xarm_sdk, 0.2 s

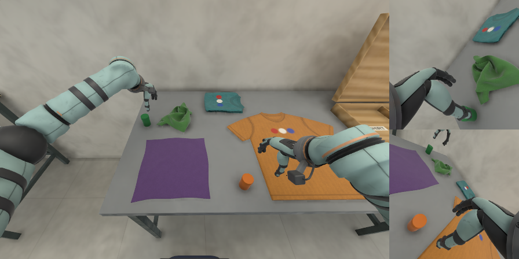R 408 -216 137, 0 0 -100, 97 25 0, 66, tips 13 0 105, 18 78 105, 3 78 105. L 692 187 136, 0 0 -100, -99 15 0, 66, tips 12 0 105, 18 -78 105, 3 -79 105. Base. Head 0 35. Camera 184 2 506, 69 0 -73, 0 -100 0
right.set_servo_cartesian([408.3, -215.7, 136.9, 180.0, 0.2, 104.4])
right.set_gripper_position(697)
right.move_thumb(12.6, -0.2, 104.6)
right.move_index(17.7, 78.4, 105.2)
right.move_middle(3.1, 78.5, 105.2)
left.set_servo_cartesian([692.4, 186.6, 136.0, -179.9, 0.0, -98.5])
left.set_gripper_position(698)
left.move_thumb(12.4, 0.5, 104.6)
left.move_index(17.8, -78.1, 105.4)
left.move_middle(3.5, -78.5, 105.3)
base.move(0.0, 0.0, 0.0)
head.move(0.0, 35.1)

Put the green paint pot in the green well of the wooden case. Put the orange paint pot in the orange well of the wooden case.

right.set_servo_cartesian([408.4, -216.5, 136.7, 180.0, 0.0, 104.4])
right.move_index(17.7, 78.6, 105.2)
right.move_middle(3.1, 78.7, 105.2)
left.set_servo_cartesian([692.8, 185.9, 135.8, -180.0, 0.2, -98.5])
left.set_gripper_position(696)
left.move_thumb(12.4, 0.4, 104.7)
left.move_index(17.8, -78.3, 105.4)
left.move_middle(3.0, -78.3, 105.3)
base.move(0.3, 24.9, 0.0)
head.move(0.2, 35.1)
